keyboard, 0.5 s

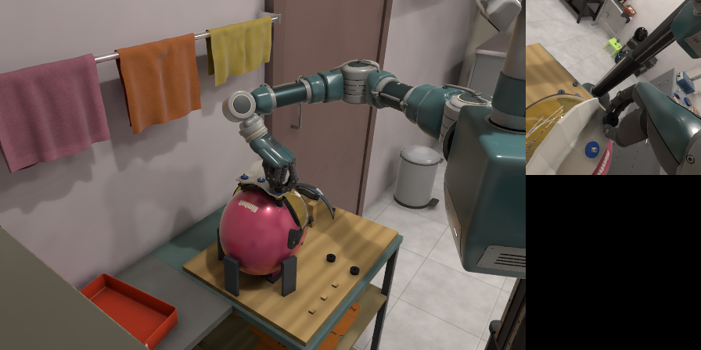R 40 555 921, -1 100 -1, 90 1 -43, 19, tips 15 30 124, 24 63 125, 6 66 125, -10 43 57, -22 41 51. Base. Camera 1639, 0 50 87, 100 0 0

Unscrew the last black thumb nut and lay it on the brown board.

> w1 q1 x15 thumb 0 -2 1 index 0 1 0
